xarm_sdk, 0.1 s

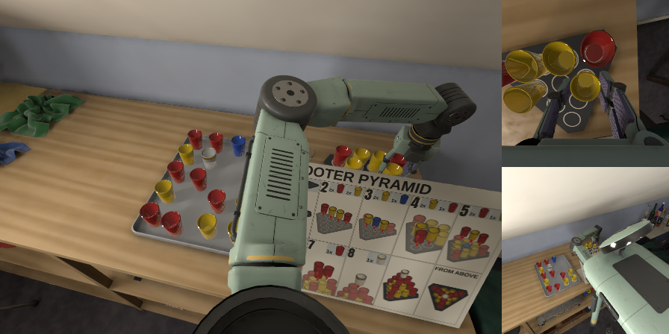R 769 -303 70, 17 -3 -98, -21 -98 0, 46. Base. Head 12 48. Camera 233 16 585, 66 14 -74, 21 -98 0
arm.set_servo_cartesian([769.4, -303.0, 70.3, -179.8, -10.1, -12.1])
arm.set_gripper_position(326)
base.move(0.0, 0.0, 0.0)
head.move(12.0, 47.9)

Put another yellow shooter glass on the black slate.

arm.set_servo_cartesian([769.2, -303.0, 70.3, -180.0, -9.7, -12.0])
arm.set_gripper_position(406)
base.move(-0.1, 0.1, 0.0)
